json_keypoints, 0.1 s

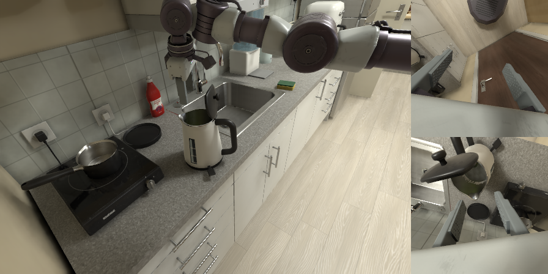R 666 -522 1214, 4 -20 -98, 32 93 -18, 57. L 307 -37 1400, 0 0 -100, 0 100 0, 104. Camera 625 64 1495, 0 -79 -61, -99 7 -9
{"right": {"points": [661.3, -498.2, 1331.1, 653.5, -558.3, 1220.6, 677.8, -486.4, 1206.7]}, "left": {"points": [307.2, -37.6, 1520.5, 307.0, 24.7, 1400.6, 306.9, -99.3, 1400.3]}}

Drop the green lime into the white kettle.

{"right": {"points": [674.1, -459.9, 1360.3, 665.8, -520.0, 1249.7, 690.2, -448.1, 1235.8]}, "left": {"points": [307.7, -37.2, 1520.4, 307.5, 25.0, 1400.5, 307.5, -99.0, 1400.3]}}
